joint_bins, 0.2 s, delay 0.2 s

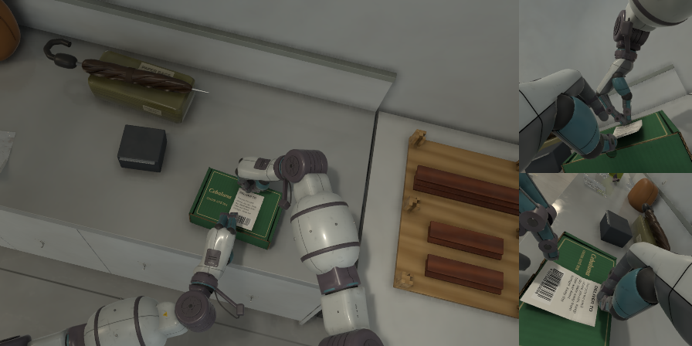R joints 55 33 -48 79 80 -70 -51, 723 -125 95, 0 0 -100, 19 98 0, 0, tips 19 53 152, 30 62 154, 6 60 153. L joints 19 11 -56 107 -65 -64 82, 589 -113 123, 77 -4 -64, -64 -15 -75, 15, tips 22 -33 153, 23 -82 155, 9 -54 93. Torso joints 560. Base. Camera 178 -191 1342, 43 4 -90, 29 -95 9

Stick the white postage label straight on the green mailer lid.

118 139 129 153 125 131 141 0 128 128 128 128 128 128 128 128 128 134 149 136 150 169 125 105 66 128 126 128 128 128 128 128 128 128 128 128 128 128
